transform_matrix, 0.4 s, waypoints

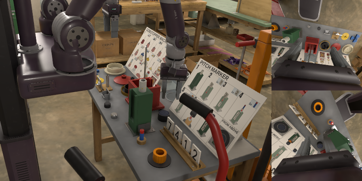R 418 -173 239, -2 -1 -100, -91 41 2, 44. L 291 177 401, 0 0 -100, 0 100 0, 94. Base. Camera -76 -965 743, 35 81 -47, 92 -38 4
right matrix: -0.411 -0.912 -0.021 0.418 -0.912 0.411 -0.007 -0.173 0.015 0.016 -1.000 0.239; gripper: 0.044
left matrix: -1.000 0.000 -0.001 0.291 0.000 1.000 0.001 0.177 0.001 0.001 -1.000 0.401; gripper: 0.094
base: 0.000 0.000 0.000

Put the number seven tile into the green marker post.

right matrix: 0.021 -1.000 -0.012 0.471 -1.000 -0.021 -0.003 -0.124 0.003 0.012 -1.000 0.123; gripper: 0.033
left matrix: -1.000 0.000 -0.002 0.291 0.000 1.000 0.001 0.177 0.002 0.001 -1.000 0.401
